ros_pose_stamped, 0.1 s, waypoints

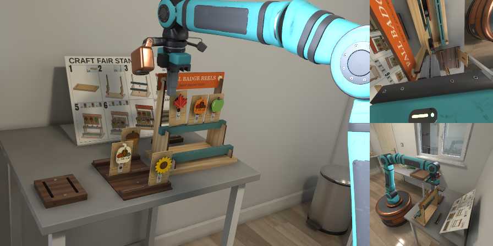R 719 320 236, 3 -6 -100, -93 -36 -1, 1. Camera -310 552 518, 91 -25 -33, -22 -97 13
pose: {position: {x: 0.7194, y: 0.3205, z: 0.2356}, orientation: {x: 0.824, y: -0.565, z: 0.030, w: 0.016}}
gripper: {position: 0.0008}

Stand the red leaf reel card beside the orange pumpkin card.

pose: {position: {x: 0.7213, y: 0.3162, z: 0.2323}, orientation: {x: 0.825, y: -0.566, z: 0.006, w: 0.001}}
gripper: {position: 0.0000}
